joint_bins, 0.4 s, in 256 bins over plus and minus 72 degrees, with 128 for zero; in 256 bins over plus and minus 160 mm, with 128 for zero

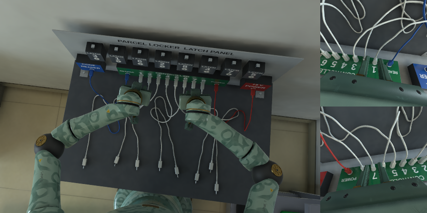R joints 62 26 -69 93 61 -93 84, 584 -106 129, 53 4 -84, -10 100 -1, 25. L joints 61 25 -66 93 61 -95 82, 582 101 129, 53 -5 -84, 11 99 1, 25. Torso joints 361. Base. Camera 293 -19 1203, 20 3 -98, 13 -99 0

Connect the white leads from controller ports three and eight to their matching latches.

125 143 127 149 142 149 76 58 125 139 125 149 142 147 77 58 128 128 128 128
